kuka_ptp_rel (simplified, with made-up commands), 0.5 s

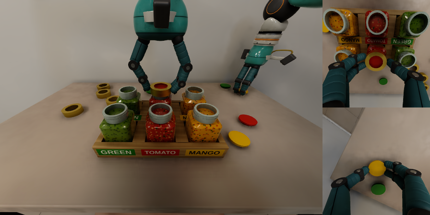R joints 87 55 -89 62 101 -73 -105, 579 -317 16, 0 0 -100, -62 79 1, 33, tips 0 -25 145, 12 25 146, -12 25 146. L joints 110 35 -94 95 -75 72 167, 427 1 97, 0 0 -100, 3 100 0, 45, tips 0 32 146, 12 -31 146, -12 -30 147. Torso joints 482. Base. Head 0 35. Camera 196 0 194, 82 0 -57, 0 -100 0

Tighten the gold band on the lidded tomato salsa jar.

R: PTP_REL {A1 0.07, A2 0.07, A3 0.02, A4 0.08, A5 -0.01, A6 -0.01, A7 0.03}
R: GRIP(17.5)
L: PTP_REL {A1 -1.61, A2 0.05, A3 2.02, A4 0.01, A5 -1.75, A6 1.53, A7 -36.40}
L: GRIP(24.8)
L: SET_thumb({thumb_x 0.0, thumb_y -28.8, thumb_z -12.1})
L: SET_index({index_x 0.0, index_y 21.2, index_z -6.4})
L: SET_middle({middle_x 0.0, middle_y 22.3, middle_z -7.8})
